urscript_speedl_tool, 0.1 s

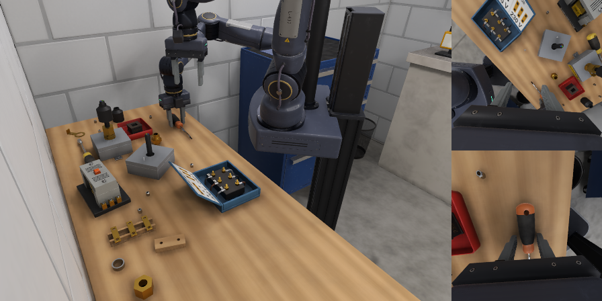R -194 555 1097, 0 100 0, 85 0 53, 41. L -110 311 887, 0 100 1, -98 0 19, 62. Base. Camera 1425, 0 53 85, 100 0 0

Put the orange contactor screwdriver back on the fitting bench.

speedl(in_tool([0.000, 0.000, 0.000, 0.00, 0.00, 0.00]), a=5) # right
rq_move(134) # right
speedl(in_tool([0.000, 0.000, 0.000, 0.00, 0.00, 0.00]), a=5) # left
rq_move(112) # left
set_base([0.000, 0.000, 0.00])
